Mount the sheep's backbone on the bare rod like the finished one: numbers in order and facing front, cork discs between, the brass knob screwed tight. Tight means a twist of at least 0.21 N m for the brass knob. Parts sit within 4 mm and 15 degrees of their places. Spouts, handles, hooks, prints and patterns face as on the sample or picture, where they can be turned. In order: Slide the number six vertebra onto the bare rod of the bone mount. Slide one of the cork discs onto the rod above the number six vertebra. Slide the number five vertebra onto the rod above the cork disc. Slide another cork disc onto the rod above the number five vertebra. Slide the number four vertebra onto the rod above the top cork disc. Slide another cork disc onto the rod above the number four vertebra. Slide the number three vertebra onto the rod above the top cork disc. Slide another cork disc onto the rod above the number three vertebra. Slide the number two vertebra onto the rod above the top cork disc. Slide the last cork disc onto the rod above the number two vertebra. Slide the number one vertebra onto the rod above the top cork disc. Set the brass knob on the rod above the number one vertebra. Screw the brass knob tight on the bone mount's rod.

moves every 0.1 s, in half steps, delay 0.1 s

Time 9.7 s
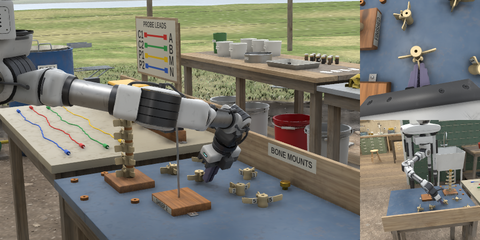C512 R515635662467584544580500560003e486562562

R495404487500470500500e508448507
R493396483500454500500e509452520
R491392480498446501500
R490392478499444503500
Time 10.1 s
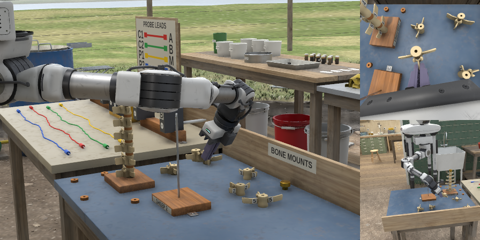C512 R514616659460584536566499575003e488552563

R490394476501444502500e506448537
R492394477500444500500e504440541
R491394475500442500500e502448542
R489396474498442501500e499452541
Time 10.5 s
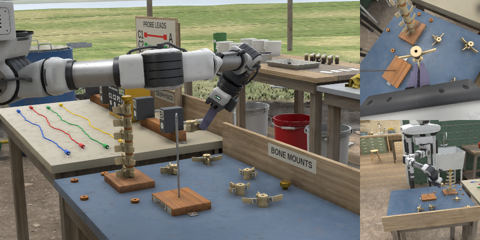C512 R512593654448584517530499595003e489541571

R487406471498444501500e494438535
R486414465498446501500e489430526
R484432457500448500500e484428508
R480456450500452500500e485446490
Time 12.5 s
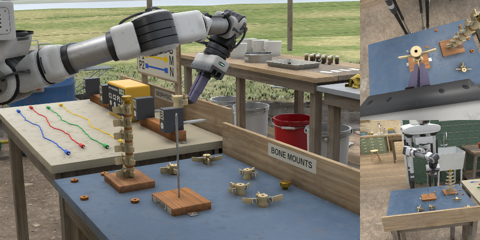C512 R504573634451584477457500590003e486523571

R495502469
R495502464
R496502466
R498504476
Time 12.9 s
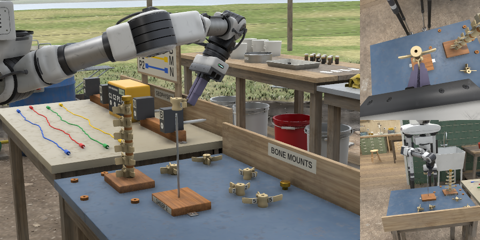C512 R504573627451584477457500590003e485523565

R499506489
hold
hold
R500500500
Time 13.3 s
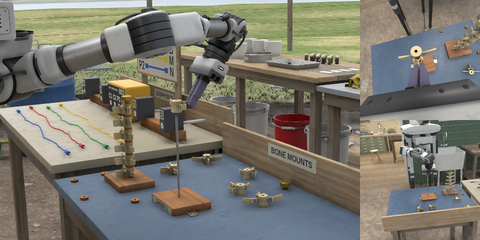C512 R503574625451584477457500590003e484523562

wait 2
R500502500
hold
R500504500
R500506500e498494501
R500508500e498492501
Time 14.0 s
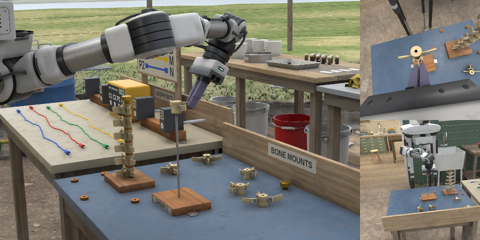C512 R503575625451584477457500590003e484524562

R500508500e497488504
R500510500e497486504
R500508500e497488504
R500506500e498494501
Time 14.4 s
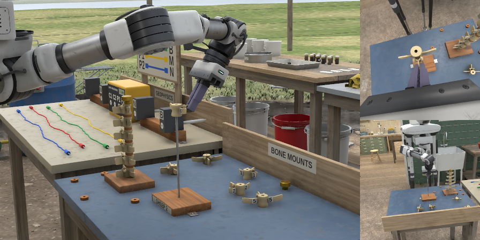C512 R503577625451584477457500590003e483521562

R500506500e498496501
R500504500
hold
hold
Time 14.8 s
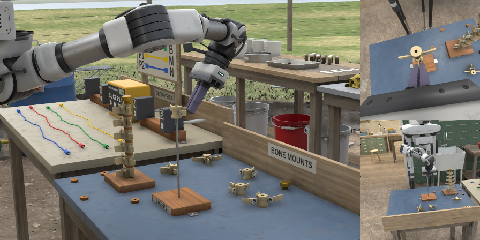C512 R503578625451584477457500590003e483520563

R500510500
R500526500
R500548500
R500566500
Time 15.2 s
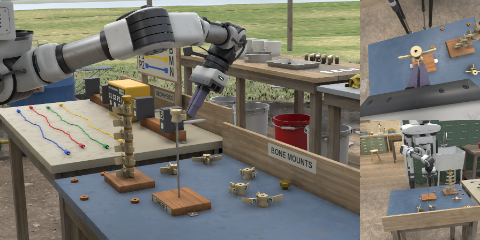C512 R503582625451584477457500590003e484522563

R500578500
R502584499e509540500
R500586500e508540502
R500586500e508540507
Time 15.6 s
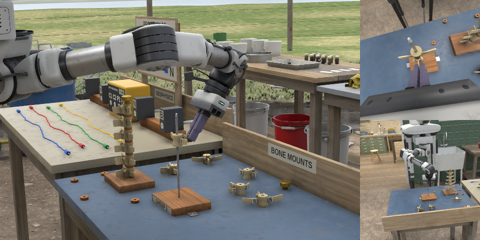C512 R503599625451584477457500590003e486530562

R500586500e507546505
R501584502e506544508
R500586500e507542512
R500582500e505546509
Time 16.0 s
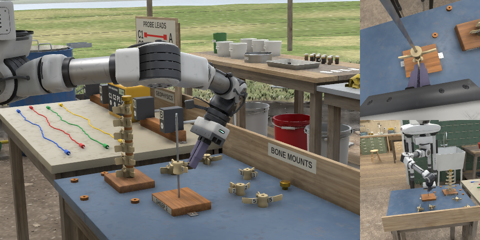C512 R503617625451584477457500590003e488540564

R500568500e504542507
R500552500e501530506
R500532500e501514506
R500512500500500500521e502502504
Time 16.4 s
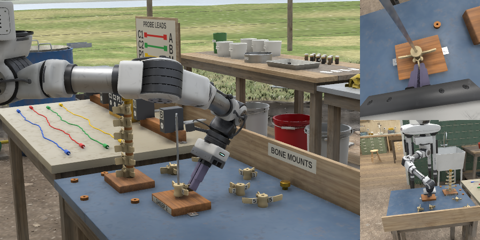C512 R503631625451584477457500590003e488548566

R500502500
hold
hold
hold
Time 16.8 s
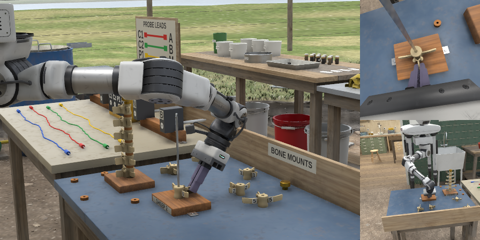C512 R503632625451584477457500590007e488549567

hold
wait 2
R506492503
R514480506
R527462508500502500500
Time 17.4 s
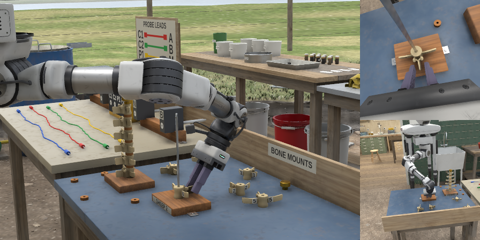C512 R504631625451584477457500590024e489549567

R539452504500504500500
R549456481498514501500
R554468453499524503516e498486483
R561476431498534505500
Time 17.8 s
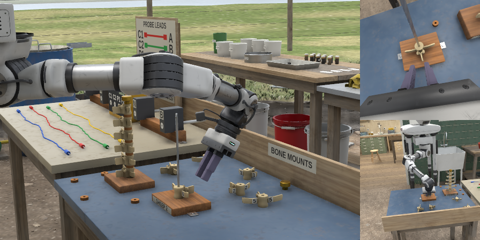C512 R511622625449584479461500592024e489546568

R558478421498538505500
R542482421498542505500
R518486423498546505500e480496433
R478490433499548507500e471488411
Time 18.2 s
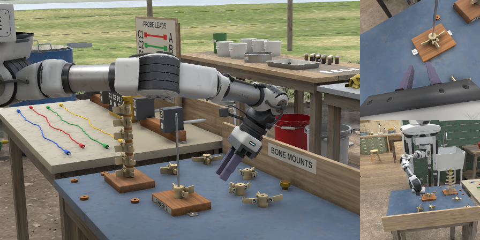C512 R523618609442581493488500599039e487546560

R443492444501548506500e457484389
R416496461501546506500e440484380
R399500472501544506500e428482382
R392502481501542506500e422482392
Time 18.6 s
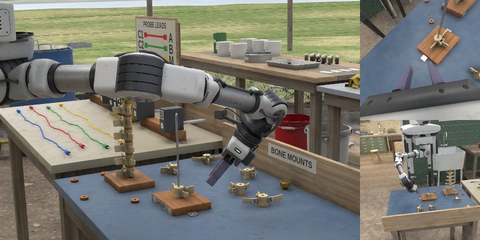C512 R513616597440579514523500597040e477543538

R390500481503540505500e415480400
R390502486503540505500
R392502492503540505500
R396504510506546506500
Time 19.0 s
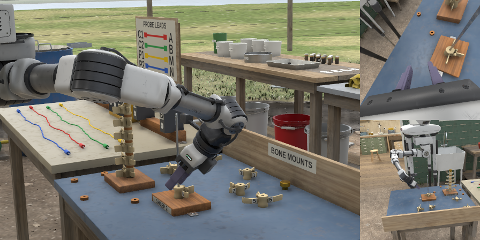C512 R490616593445576534552500585040e459539517

R404506533506550506500e412492441
R423508564506552506500e440492464
R446510590506550503500e474498485
R468510606506546503500e509502504
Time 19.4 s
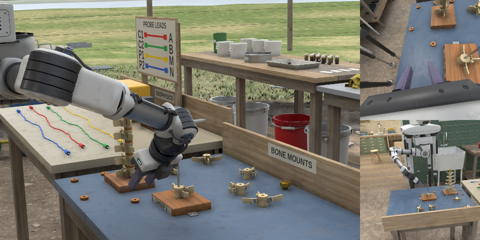C512 R470617600458573554579500561040e442537505

R484510610506542503500e540496524
R492518604505538502500e560488540
R494526591504532500500e569480549
R496536561504522500500
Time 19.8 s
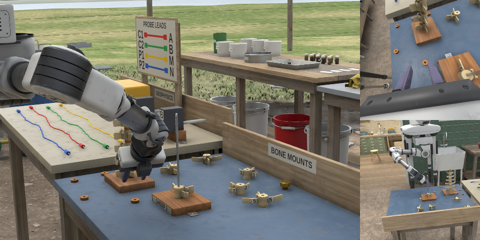C512 R465620622476569568594501533040e448536509

R497542533502510499500
R500534513
R500520504
R500508500500500500500
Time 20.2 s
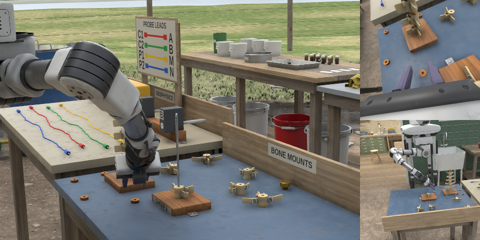C512 R465627631483568571597500524040e458536516

hold
hold
hold
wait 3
R500506500
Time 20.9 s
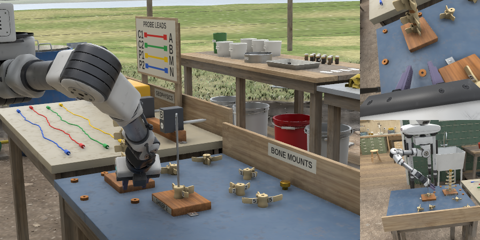C512 R465628631483568571597500524040e458537516

R500514500
R500526500
R500534500
R500532500
